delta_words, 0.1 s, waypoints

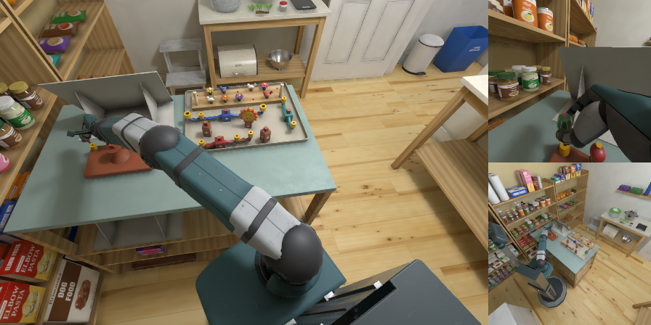R -618 651 595, -68 73 -6, -28 -19 94, 14, tips 15 25 124, 16 65 126, 6 44 64. Base. Head -29 54. Camera 768, 0 81 58, 100 0 0

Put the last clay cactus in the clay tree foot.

R right 2 down 2 tipnear 1 tipright 1 close 14t501508498i500493497m500500500 B500500500 E501500
